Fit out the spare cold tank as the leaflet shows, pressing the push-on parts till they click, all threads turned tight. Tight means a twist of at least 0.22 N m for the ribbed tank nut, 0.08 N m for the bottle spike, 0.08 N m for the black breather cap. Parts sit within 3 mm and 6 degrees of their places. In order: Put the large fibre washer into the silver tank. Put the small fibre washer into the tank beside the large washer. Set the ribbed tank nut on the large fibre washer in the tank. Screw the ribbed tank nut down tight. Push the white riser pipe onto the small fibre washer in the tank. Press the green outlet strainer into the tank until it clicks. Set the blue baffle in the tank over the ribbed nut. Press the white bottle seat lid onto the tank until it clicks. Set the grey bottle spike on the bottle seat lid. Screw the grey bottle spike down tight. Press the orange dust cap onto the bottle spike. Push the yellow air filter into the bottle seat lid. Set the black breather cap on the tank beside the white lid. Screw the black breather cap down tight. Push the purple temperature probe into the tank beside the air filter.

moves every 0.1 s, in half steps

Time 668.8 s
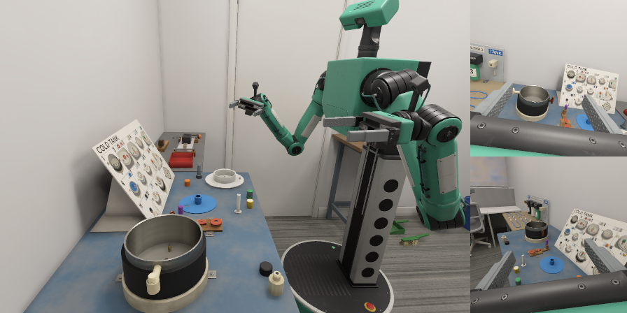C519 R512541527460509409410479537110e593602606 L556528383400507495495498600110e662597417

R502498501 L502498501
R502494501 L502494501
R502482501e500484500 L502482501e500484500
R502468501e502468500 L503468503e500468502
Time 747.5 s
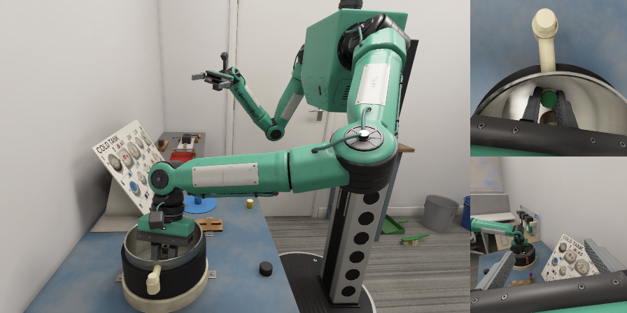C519 R475512498460508409410478538110e555573576 L468610357495595470401500516023e558536353

hold
hold
L502528501
L502518501
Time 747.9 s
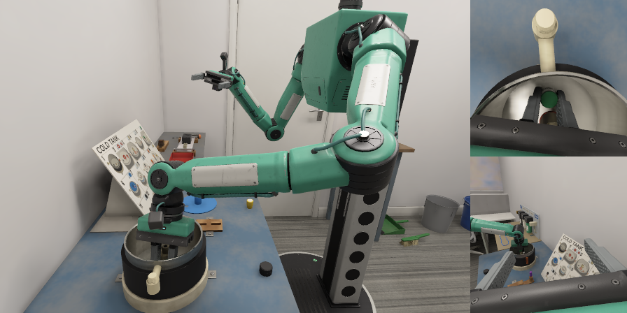C519 R475512498460508409410479538110e555573576 L468610357495595471401500516023e558536353

L502506501
L502496501
hold
hold
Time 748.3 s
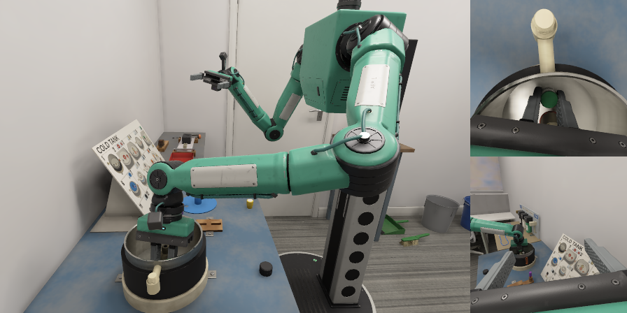C519 R474512497460509409410479538110e555573576 L468610357495596471401500517023e558535352

hold
L500494502
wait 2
L502496501500500500510
hold
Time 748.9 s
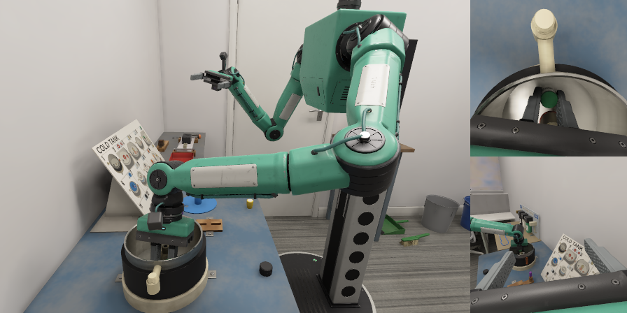C519 R474512497460509409410479537110e555573577 L468610357495596471401500517024e559535352

hold
hold
L501500504
hold
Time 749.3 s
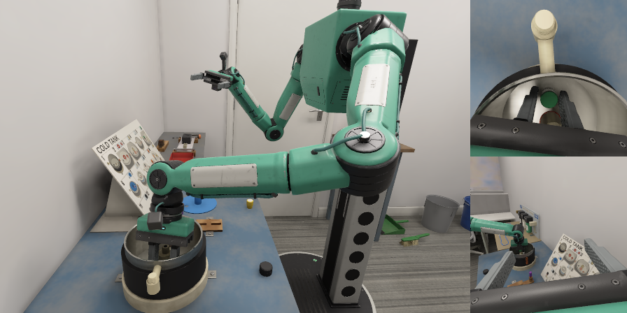C519 R474512497460509409410479537110e555573577 L468610357495596472401500517033e558535352

hold
hold
L502476501
L503452503500500502500
L502424510503502503500
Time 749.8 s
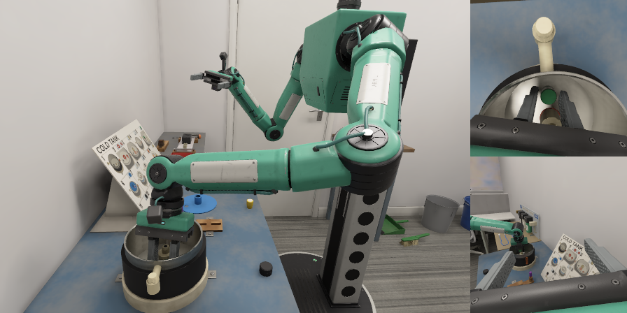C519 R474512497460509409410479537110e555573577 L468605357495596472401500517033e559533350

L502410524504506507500
L500412556508514516500
L499428587514520523511
L500446603515522527500
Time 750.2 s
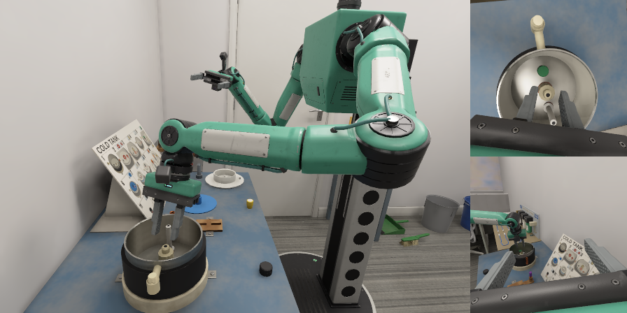C519 R474512497460509409410479537110e555573577 L468587368482596479404487526043e564528345

L500464614513522526500
L502480619509522518500
L504492621506522509500
L506500620505520503500
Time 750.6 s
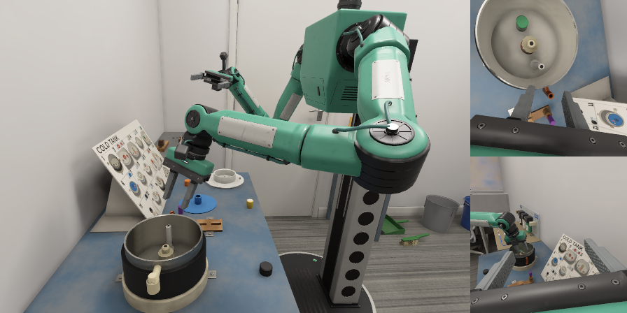C519 R474512497460509409410479537110e555573577 L468582393466594491412472540044e564532348

L506504620502520500500
L508512620501520498500
L509518617501520496500e454536553
L511524617501520487500e445532561
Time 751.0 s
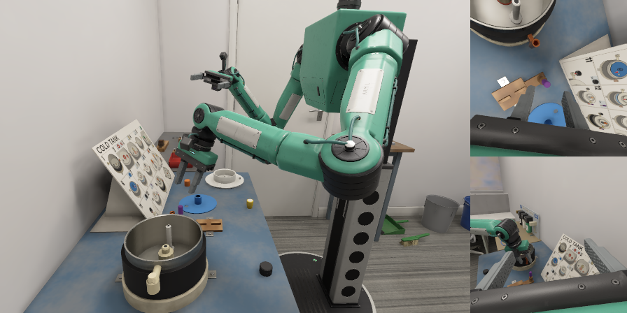C519 R474512497460509409410479537110e555573576 L469585419467594497419473552044e555540358

L513528614500520477500
L514536612500518467500
L517542609499518463500
L515550599498514469500
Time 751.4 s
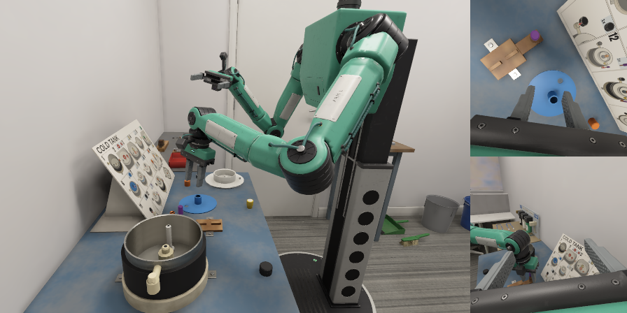C519 R474512497460509409410479538110e556573576 L472594444489599500423491563044e540547376

L512556581498508478500
L509550551499504488500
L506538525
L504522507
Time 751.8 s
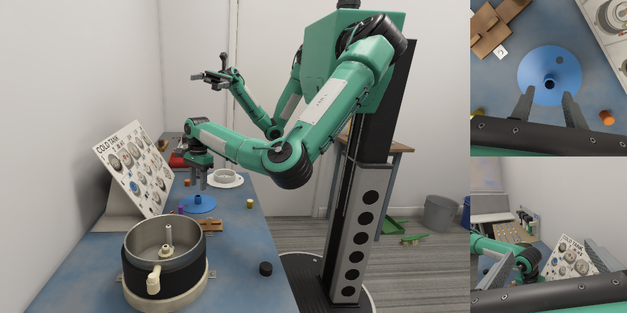C519 R474512498460509409410479537110e556573577 L473605456500600499425500566044e536551388

hold
hold
hold
hold
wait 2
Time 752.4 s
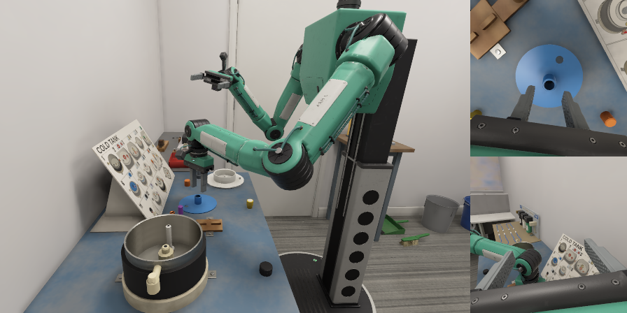C519 R474512498460509409410479537110e556573577 L473606456499600499425500566044e536552388

L501498498
hold
hold
hold
L500514502
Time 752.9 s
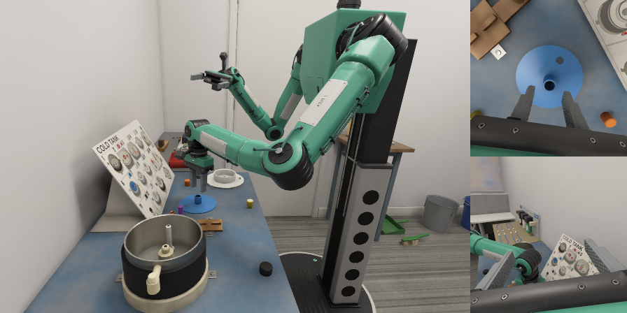C519 R474512498460509409410479537110e556573577 L473606456499600499425500566044e536552388

L500530502
L500544502
L500550502
L502542500
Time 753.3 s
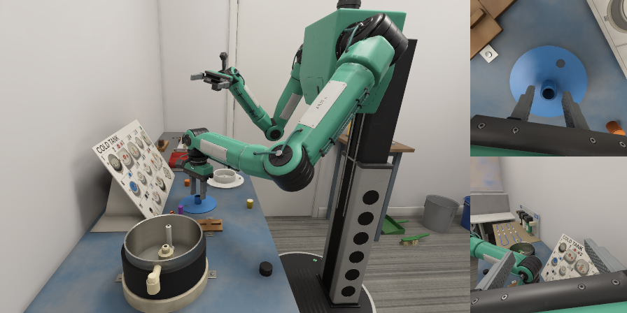C519 R474512498460509409410479537110e556573577 L473615456499600499425500566044e537554390

L502528500
hold
L502502500
hold
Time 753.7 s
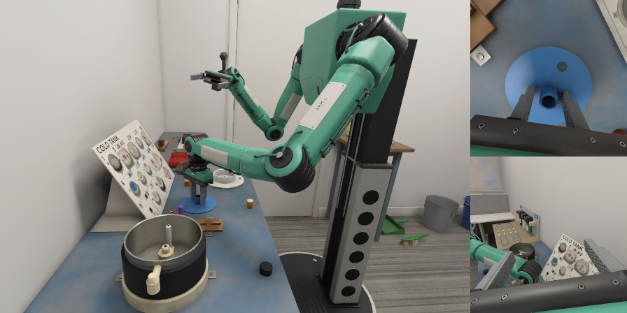C519 R474512498460509409410479537110e556573577 L473619456499600499425500566044e538555391

L502498500502500500478
hold
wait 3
L502498501500500500495
hold
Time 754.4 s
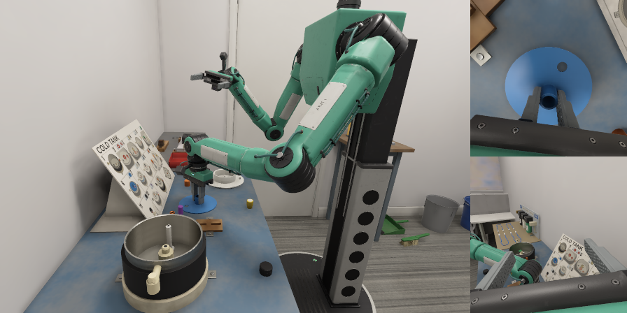C519 R474512498460509409410479537110e556573577 L473618456499600500425500566024e538555390

hold
hold
L501476498499500502500
L501452496499504504500
L498434486501522512500
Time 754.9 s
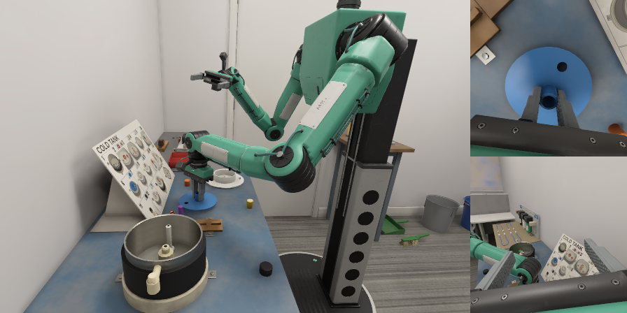C519 R474512498460509409410479537110e556573577 L473614456498600500426499567024e538554389

L498428476501540520500
L497430466499548527500
L498440459497550528500
L498446453492552527500
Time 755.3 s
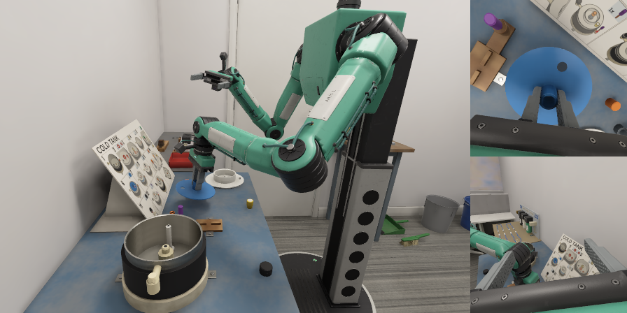C519 R474512498460509409410479537110e556573577 L472601450482598502449489585024e540546375

L499448447486554526500
L501452440482554519500
L504454435478554512500
L506458433477556506500
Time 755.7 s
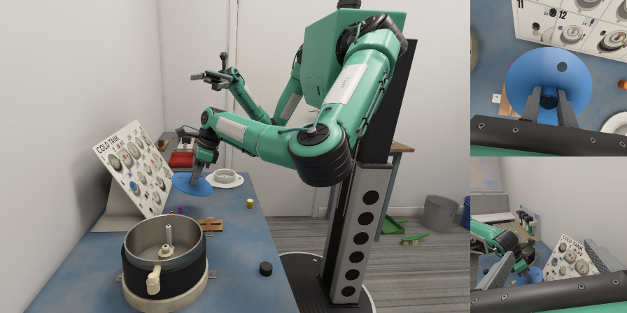C519 R474512497460509409410479537110e556573577 L472589436467594501494497600024e545535360

L507462430475556500500
L506464428473556499500
L506468426473556499500
L508472426474556496500
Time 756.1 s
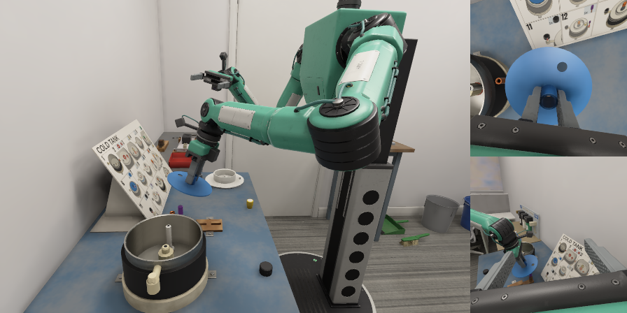C519 R474512497460509409410479537110e556573577 L473581420466594497536516592024e549522349

L510476425477554489500
L510478427481554482500
L513482431485554475500
L514488433489552472500
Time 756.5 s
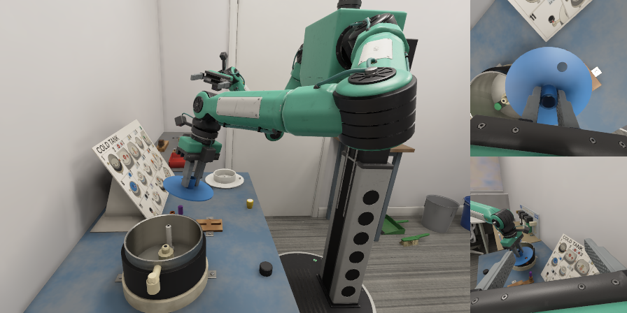C519 R474512497460509409410479537110e556573577 L475577404477597496572520566024e554512342

L514492433494550468500
L514498426498544469500
L514506424502536475500
L512518441502520485500
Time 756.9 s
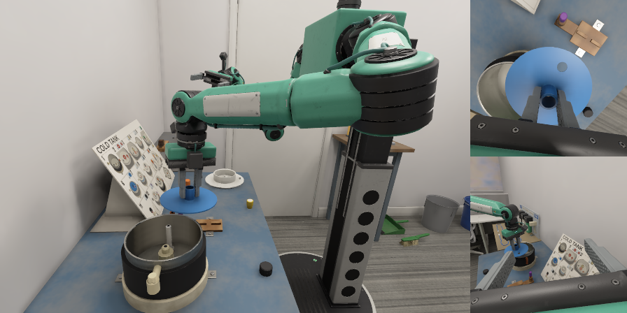C519 R474512497460509409410479537110e556573577 L478578387497600499592503539024e557506339

L508524465
L505518486500502500500
hold
L500498502
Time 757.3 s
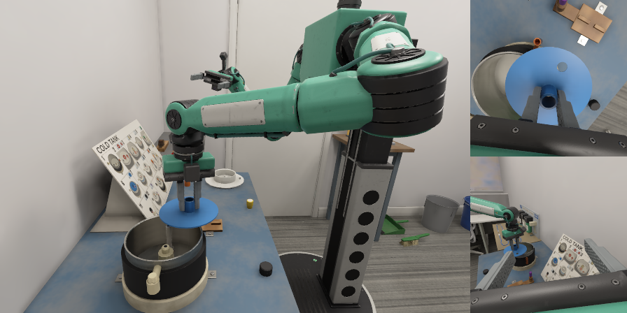C519 R474512497460509409410479537110e556573577 L479582382500600500593501536024e558507339

hold
L500496500
L491498490
L480500476
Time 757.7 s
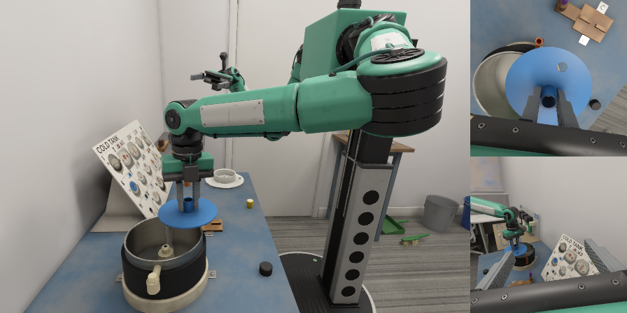C519 R474512497460509409410479537110e556573577 L478582381499600499593501536024e558507339

L464500457
L455504445500498500500
L461520452
L473534468
